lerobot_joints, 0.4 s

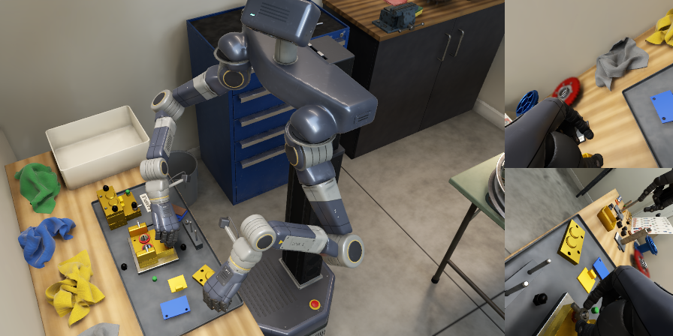R joints 33 54 -93 88 70 -47 -49, 455 25 78, 26 4 -96, -7 100 2, 7, tips 15 30 124, 15 62 125, 6 44 68, -10 41 61, -22 40 55. L joints 88 39 -72 118 34 -87 15, 425 353 196, 0 0 -100, -98 -17 0, 12, tips 15 -28 124, 15 -66 126, 6 -43 74, -10 -40 66, -22 -39 60. Torso joints 645. Base. Camera 638 915 1272, -34 -62 -71, -88 48 0
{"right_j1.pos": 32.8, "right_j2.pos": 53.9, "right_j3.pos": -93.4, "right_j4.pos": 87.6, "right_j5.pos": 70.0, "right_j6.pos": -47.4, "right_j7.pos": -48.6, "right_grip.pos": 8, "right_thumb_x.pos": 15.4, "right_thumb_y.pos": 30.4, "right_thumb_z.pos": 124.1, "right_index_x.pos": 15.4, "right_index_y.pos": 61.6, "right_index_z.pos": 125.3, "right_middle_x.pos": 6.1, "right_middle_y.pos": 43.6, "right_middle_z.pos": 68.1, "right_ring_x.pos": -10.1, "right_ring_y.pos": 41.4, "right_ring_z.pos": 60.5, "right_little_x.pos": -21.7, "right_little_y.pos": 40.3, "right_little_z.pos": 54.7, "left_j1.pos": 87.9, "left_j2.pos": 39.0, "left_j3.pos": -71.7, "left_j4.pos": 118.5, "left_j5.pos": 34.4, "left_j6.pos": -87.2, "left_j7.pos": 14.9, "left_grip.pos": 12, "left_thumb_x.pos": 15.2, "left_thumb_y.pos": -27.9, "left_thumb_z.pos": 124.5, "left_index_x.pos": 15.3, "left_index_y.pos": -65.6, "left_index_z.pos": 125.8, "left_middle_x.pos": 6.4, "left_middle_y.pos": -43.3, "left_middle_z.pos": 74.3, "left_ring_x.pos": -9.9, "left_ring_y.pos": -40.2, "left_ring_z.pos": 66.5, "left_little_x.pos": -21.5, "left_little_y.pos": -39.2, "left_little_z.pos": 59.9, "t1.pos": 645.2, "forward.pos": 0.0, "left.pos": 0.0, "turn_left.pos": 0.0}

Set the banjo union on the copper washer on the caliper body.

{"right_j1.pos": 32.8, "right_j2.pos": 52.8, "right_j3.pos": -93.9, "right_j4.pos": 86.4, "right_j5.pos": 69.7, "right_j6.pos": -46.4, "right_j7.pos": -49.7, "right_grip.pos": 0, "right_thumb_x.pos": 15.4, "right_thumb_y.pos": 33.8, "right_thumb_z.pos": 123.2, "right_index_x.pos": 15.5, "right_index_y.pos": 57.9, "right_index_z.pos": 124.3, "right_middle_x.pos": 6.0, "right_middle_y.pos": 43.8, "right_middle_z.pos": 67.6, "right_ring_x.pos": -10.3, "right_ring_y.pos": 41.4, "right_ring_z.pos": 60.2, "right_little_x.pos": -21.3, "right_little_y.pos": 40.4, "right_little_z.pos": 54.8, "left_j1.pos": 87.9, "left_j2.pos": 39.0, "left_j3.pos": -71.7, "left_j4.pos": 118.5, "left_j5.pos": 34.4, "left_j6.pos": -87.2, "left_j7.pos": 14.9, "left_grip.pos": 12, "left_thumb_x.pos": 15.2, "left_thumb_y.pos": -27.1, "left_thumb_z.pos": 124.1, "left_index_x.pos": 15.2, "left_index_y.pos": -65.4, "left_index_z.pos": 125.8, "left_middle_x.pos": 6.4, "left_middle_y.pos": -43.2, "left_middle_z.pos": 74.4, "left_ring_x.pos": -9.9, "left_ring_y.pos": -40.3, "left_ring_z.pos": 66.6, "left_little_x.pos": -21.1, "left_little_y.pos": -39.5, "left_little_z.pos": 59.5, "t1.pos": 645.2, "forward.pos": 0.0, "left.pos": 0.0, "turn_left.pos": 0.0}
